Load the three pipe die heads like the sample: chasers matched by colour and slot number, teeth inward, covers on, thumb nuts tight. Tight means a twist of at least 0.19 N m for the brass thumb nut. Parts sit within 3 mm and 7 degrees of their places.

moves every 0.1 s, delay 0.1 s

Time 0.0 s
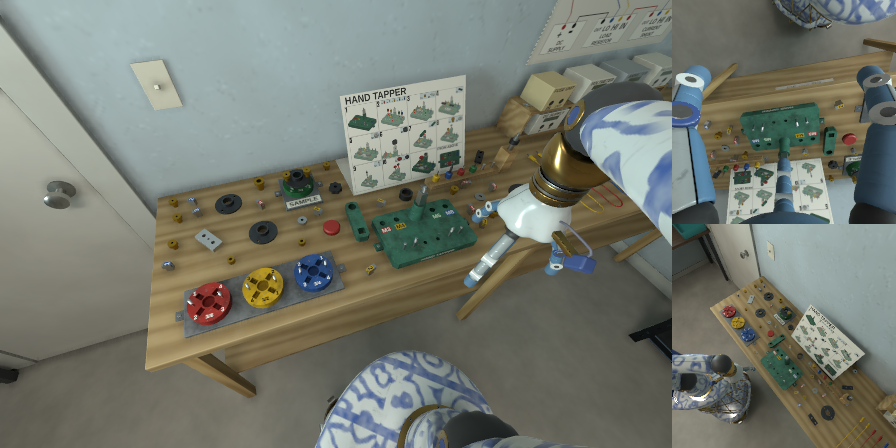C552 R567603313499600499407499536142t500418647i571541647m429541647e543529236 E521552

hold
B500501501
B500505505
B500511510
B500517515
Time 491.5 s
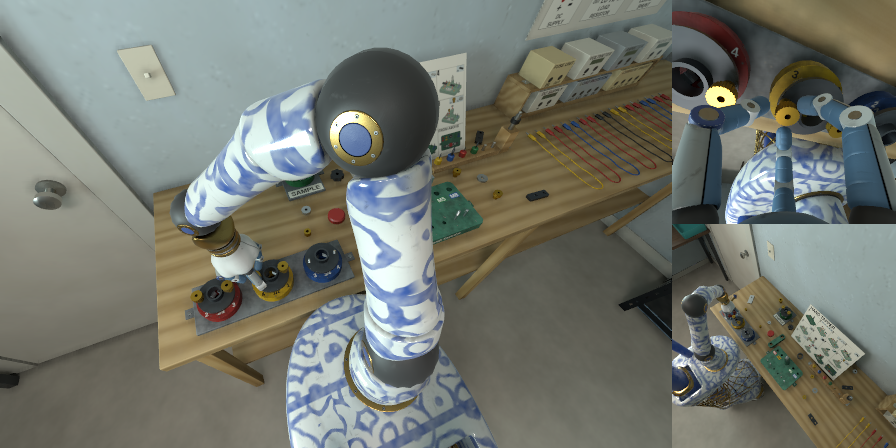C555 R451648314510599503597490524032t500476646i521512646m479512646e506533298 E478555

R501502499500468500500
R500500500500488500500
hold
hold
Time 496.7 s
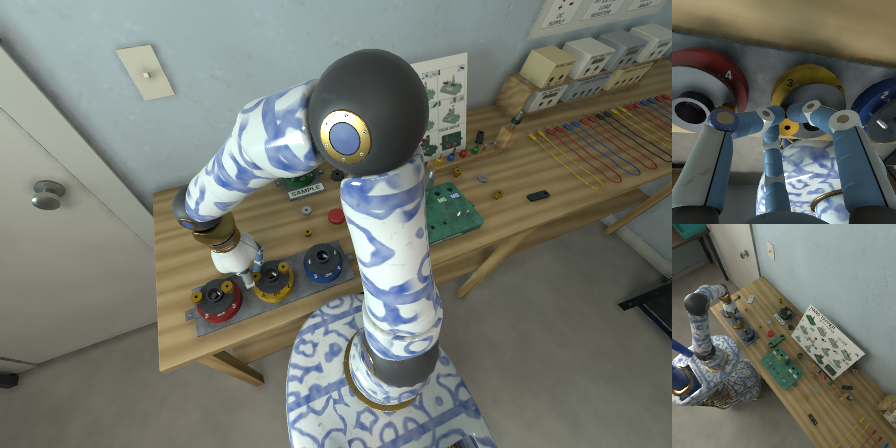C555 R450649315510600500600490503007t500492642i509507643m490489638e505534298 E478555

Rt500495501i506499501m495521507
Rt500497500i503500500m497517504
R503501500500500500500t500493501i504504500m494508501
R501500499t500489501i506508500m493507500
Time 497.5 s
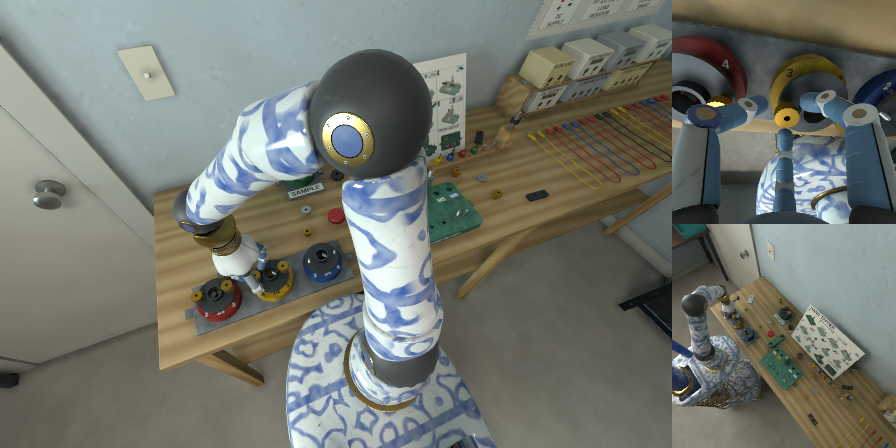C555 R451649314510599500599490502038t500473646i525512646m477515647e505534298 E478555

hold
hold
R500487501t500498500i502502500m498501500e507497495
R501476502500499500500t500497500i503502500m497501500
R505477506500497500500t500497500
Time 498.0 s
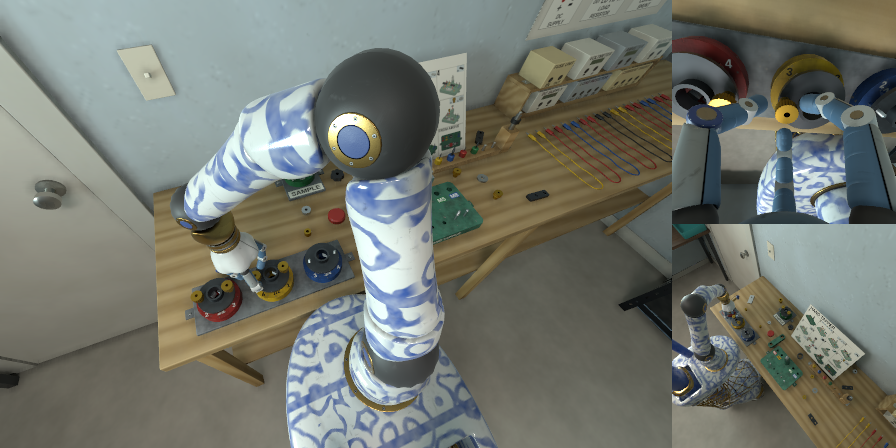C555 R451647314510600500599490502038t500473647i523513647m477514647e506533297 E478555

R510484513500494500500m498501500
R519492526500490500500
R529497538500485500500
R537500545500483501500
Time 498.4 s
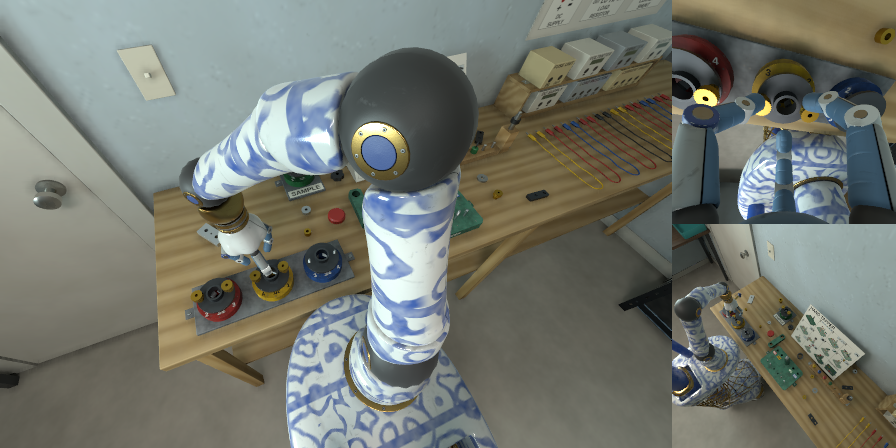C555 R457640323509600501599491514044t500470647i526515647m474515647e510531292 E478555

R544500548500483501500
R549500546500483501500
R552500543500484500500
R556500539500485500500e517500504
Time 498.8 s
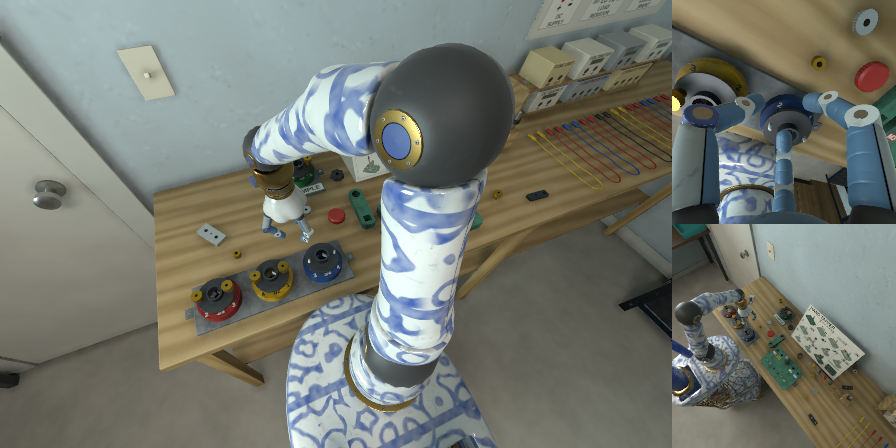C555 R475640343506600502592494538044t500470647i526515647m474515647e516530292 E478555

R558500535500485500500e518501503
R561500530501485500500e517501502
R562500525500486500500
R564500520500486500500
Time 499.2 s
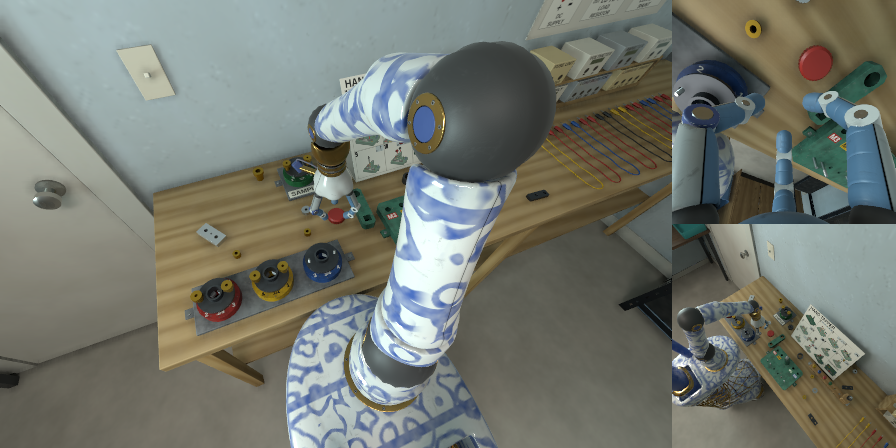C555 R500640357504600503582495557044t500470647i526515647m474515647e524531294 E478555

R566500515500485500500
R567500509500485500500
R567500505499485499500
R567500500499484499500
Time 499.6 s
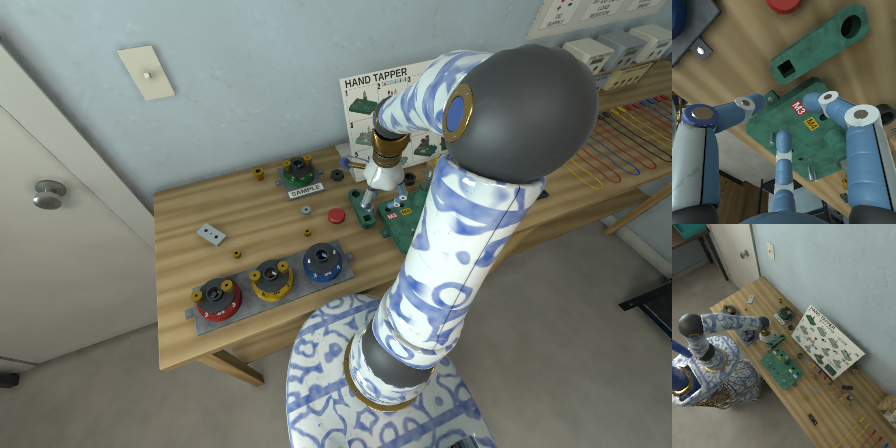C555 R528640363501600503568497573044t500470647i526515647m474515647e531531294 E478555

R567500495499482500500
R567500489499480500500e524504496
R564500486498479500500
R556500485498481499500
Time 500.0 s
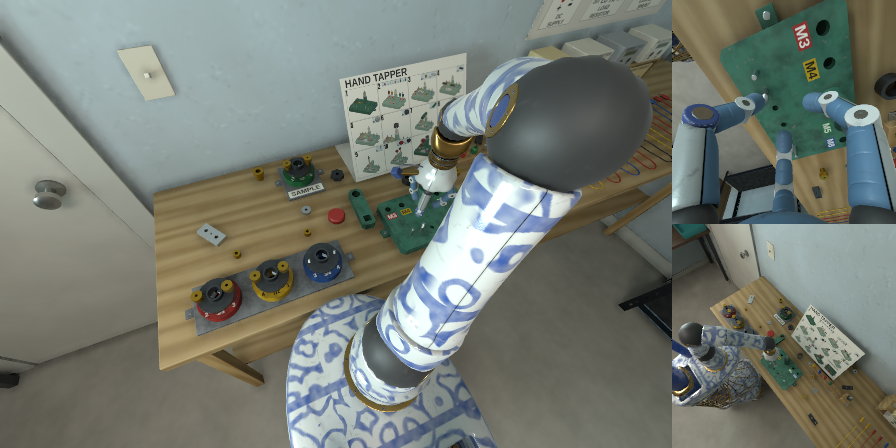C555 R553640361500600502549499587044t500470647i526515647m474515647e540533293 E478555

R544501486498483499500
R527507491499488499500
R512513496500494499500
R503510499
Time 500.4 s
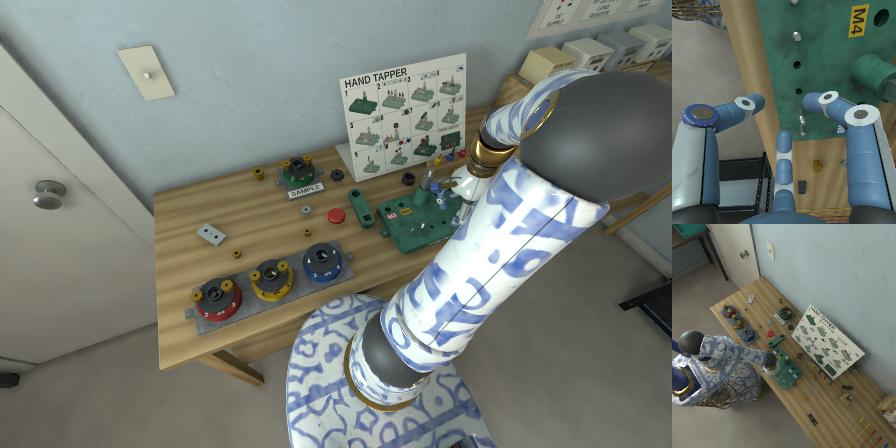C555 R572641356499600500526500596044t500470647i526515647m474515647e548534292 E478555

hold
R500500500500500500500
hold
hold
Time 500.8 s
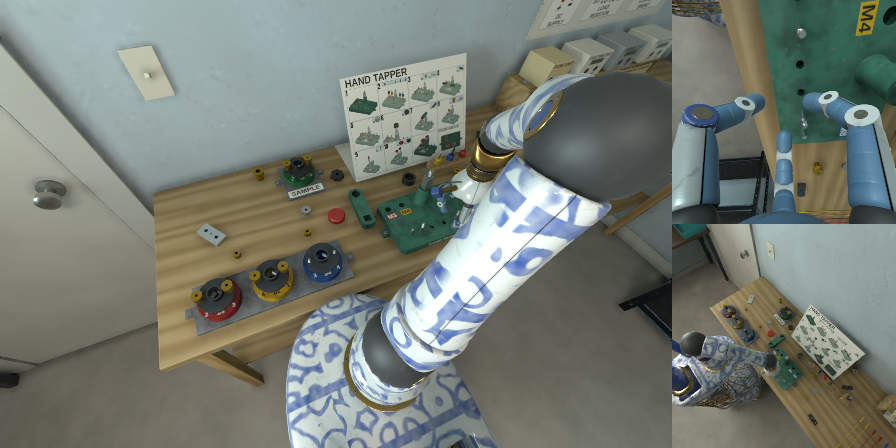C555 R573644356500600500525500597044t500470647i526515647m474515647e549535293 E478555

hold
B500494500
B500484500
B500473500
B500465500
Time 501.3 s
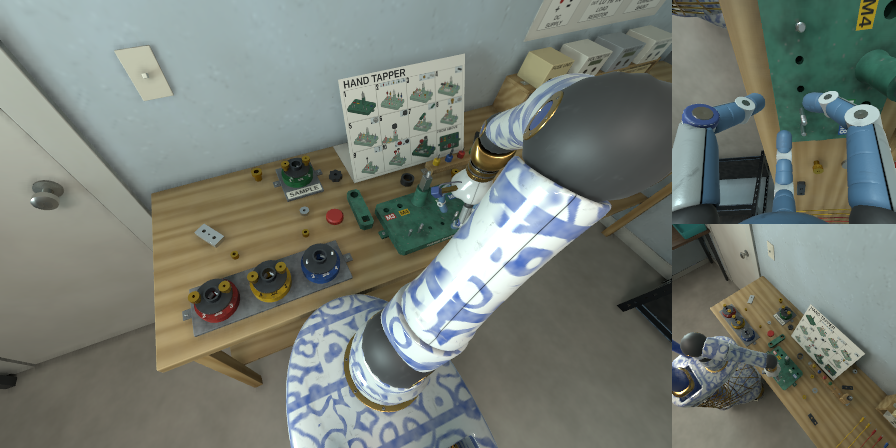C555 R573644356500600500525500597044t500470647i526515647m474515647e551535293 E478555

B499459500
B499455499
B500454499
B500457500
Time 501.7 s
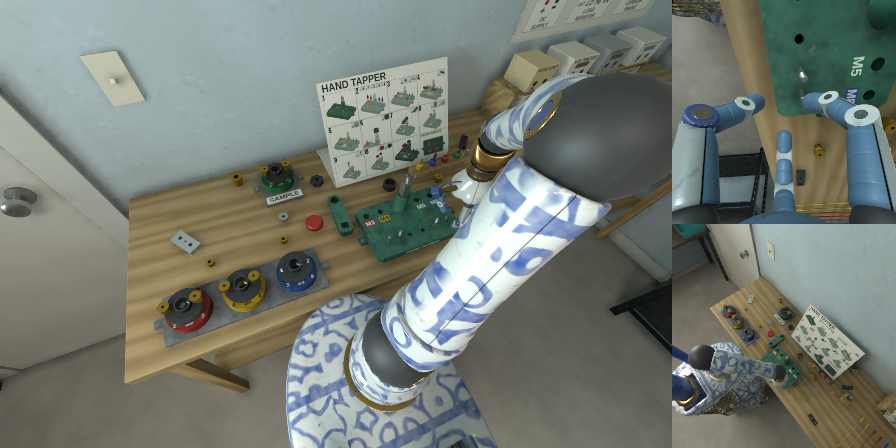C555 R573644356500600500525500597044t500470647i526515647m474515647e551535294 E478555

B500463500
B499472500
B500482500
hold
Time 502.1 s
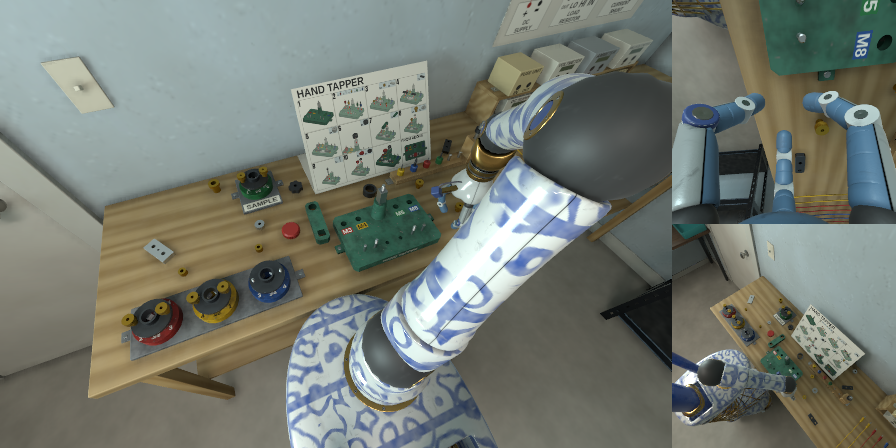C555 R573644356499600500525500597044t500470647i526515647m474515647e550535293 E478555

hold
hold
hold
hold
